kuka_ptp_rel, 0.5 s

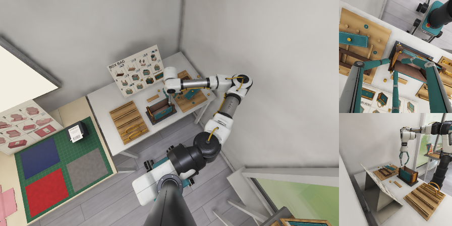R joints 77 68 -87 130 80 -87 -21, 449 -285 162, 1 -1 -100, 10 99 -1, 39, tips 0 -27 200, 22 13 199, -22 13 200. Torso joints 437. Base. Camera 29 -38 1130, 31 -18 -93, -50 -87 0

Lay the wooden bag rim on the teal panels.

PTP_REL {A1 0.83, A2 0.43, A3 2.37, A4 -9.60, A5 2.60, A6 -1.02, A7 9.69}
GRIP(102.5)
SET_thumb({thumb_x 0.0, thumb_y -27.8, thumb_z 0.1})
SET_index({index_x 24.5, index_y 14.1, index_z 0.1})
SET_middle({middle_x -23.9, middle_y 14.1, middle_z 0.2})
